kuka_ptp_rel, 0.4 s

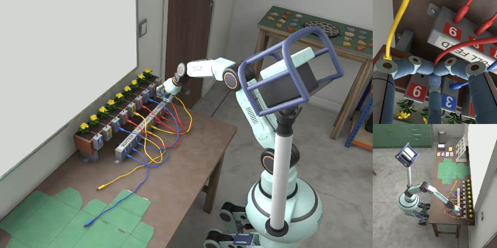R joints 23 31 80 27 31 -126, 641 -231 117, 52 -4 -86, 9 100 1, 0, tips 0 -10 134, 4 3 135, -6 4 133. Torso joints 137. Base. Camera -55 1090 1228, 29 -70 -65, -89 -44 8

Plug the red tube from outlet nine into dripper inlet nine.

PTP_REL {A1 0.35, A2 -1.76, A3 5.84, A4 14.63, A5 -7.78, A6 -14.27}
GRIP(6.4)
